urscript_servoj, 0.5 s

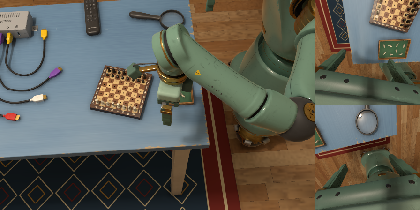R joints 140 4 -89 104 -94 104 -114, 410 54 919, -1 0 -100, 0 -100 0, 110. L joints 118 67 -73 98 153 -145 74, 540 403 906, 0 0 -100, -27 -96 0, 110. Torso joints 109. Camera 583 780 1600, -1 -47 -88, -100 6 -2
servoj([2.4517, 0.0732, -1.5605, 1.8079, -1.6375, 1.8113, -1.9897]) # right
rq_move(0) # right
servoj([2.0515, 1.1747, -1.2749, 1.7040, 2.6790, -2.5333, 1.2924]) # left
rq_move(0) # left
set_torso([0.109])

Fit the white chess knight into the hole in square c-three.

servoj([2.4716, 0.0699, -1.5563, 1.8165, -1.6319, 1.8118, -1.9768]) # right
servoj([2.0880, 1.1761, -1.2884, 1.7038, 2.7146, -2.5601, 1.3162]) # left
set_torso([0.102])
